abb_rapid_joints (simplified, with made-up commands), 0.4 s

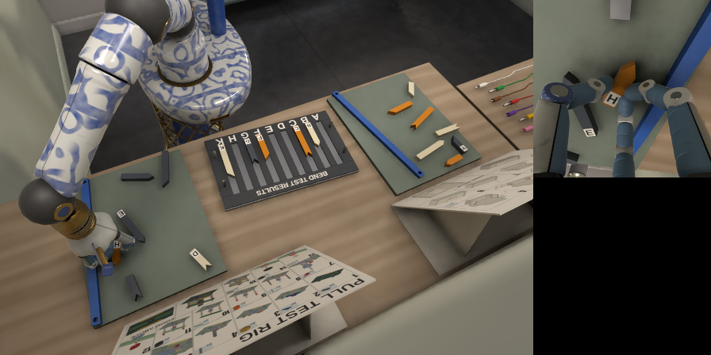R joints 15 51 -34 80 33 59 53, 507 -318 31, 1 3 -100, -33 -94 -3, 9, tips 0 -18 146, 6 8 141, -5 8 141. Torso joints 558. Base. Camera 846 -123 751, -44 23 -87, 42 91 3
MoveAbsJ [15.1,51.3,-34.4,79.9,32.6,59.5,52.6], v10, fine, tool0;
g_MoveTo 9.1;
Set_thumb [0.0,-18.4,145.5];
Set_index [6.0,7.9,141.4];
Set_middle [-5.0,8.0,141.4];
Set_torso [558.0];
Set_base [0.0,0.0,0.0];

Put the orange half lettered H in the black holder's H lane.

MoveAbsJ [13.4,47.0,-35.9,81.1,30.6,62.3,53.6], v100, fine, tool0;
g_MoveTo 0.0;
Set_thumb [0.0,4.1,133.6];
Set_index [-9.7,-5.8,128.5];
Set_middle [10.3,-6.1,128.5];
Set_base [-0.1,0.0,0.0];
